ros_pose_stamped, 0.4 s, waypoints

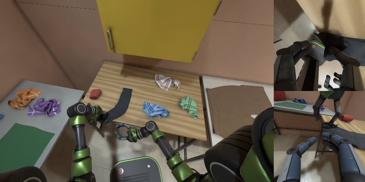R 367 80 800, 48 85 -21, 87 -42 26, 14, tips 0 -16 145, 12 15 147, -12 15 147. L 455 202 803, -2 2 -100, 47 -88 -3, 54, tips 0 36 146, 12 -35 146, -12 -35 146. Base. Head -9 54. Camera 104 -11 1595, 57 -9 -81, -15 -99 0
right_pose: {position: {x: 0.3669, y: 0.0796, z: 0.7999}, orientation: {x: -0.613, y: -0.479, z: -0.579, w: 0.244}}
right_gripper: {position: 0.0138}
right_thumb: {thumb_x: 0.0000, thumb_y: -0.0158, thumb_z: 0.1454}
right_index: {index_x: 0.0115, index_y: 0.0151, index_z: 0.1467}
right_middle: {middle_x: -0.0115, middle_y: 0.0151, middle_z: 0.1468}
left_pose: {position: {x: 0.4546, y: 0.2017, z: 0.8034}, orientation: {x: -0.969, y: -0.245, z: 0.005, w: 0.013}}
left_gripper: {position: 0.0541}
left_thumb: {thumb_x: 0.0000, thumb_y: 0.0359, thumb_z: 0.1459}
left_index: {index_x: 0.0115, index_y: -0.0351, index_z: 0.1461}
left_middle: {middle_x: -0.0115, middle_y: -0.0354, middle_z: 0.1464}
base: {forward: 0.0000, left: 0.0000, turn_left: 0.000}
head: {pan: -0.152, tilt: 0.951}

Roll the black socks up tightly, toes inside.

right_pose: {position: {x: 0.3668, y: 0.0800, z: 0.8001}, orientation: {x: -0.613, y: -0.479, z: -0.580, w: 0.244}}
right_thumb: {thumb_x: 0.0000, thumb_y: -0.0166, thumb_z: 0.1460}
right_index: {index_x: 0.0115, index_y: 0.0152, index_z: 0.1468}
right_middle: {middle_x: -0.0115, middle_y: 0.0146, middle_z: 0.1469}
left_pose: {position: {x: 0.4564, y: 0.2147, z: 0.8019}, orientation: {x: -0.954, y: -0.270, z: -0.036, w: -0.129}}
left_gripper: {position: 0.0534}
left_thumb: {thumb_x: 0.0000, thumb_y: 0.0359, thumb_z: 0.1454}
left_index: {index_x: 0.0115, index_y: -0.0355, index_z: 0.1462}
left_middle: {middle_x: -0.0115, middle_y: -0.0353, middle_z: 0.1461}
base: {forward: 0.0002, left: 0.0000, turn_left: 0.000}
head: {pan: -0.152, tilt: 0.949}
